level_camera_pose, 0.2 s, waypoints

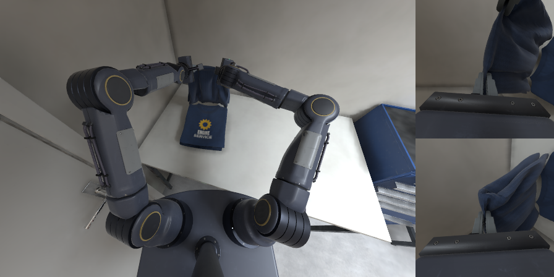R 71 418 690, -7 42 90, -25 87 -43, 5. L -72 418 709, 28 41 87, 12 88 -46, 6. Base. Head 0 57. Camera 1588, 0 84 54, 100 0 0
R518604423493542590475587457005 L482605427528541587512588454006 B500500500 E500500

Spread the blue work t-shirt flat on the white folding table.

R518604424493540591473587459002 L482604429528539588513589456007
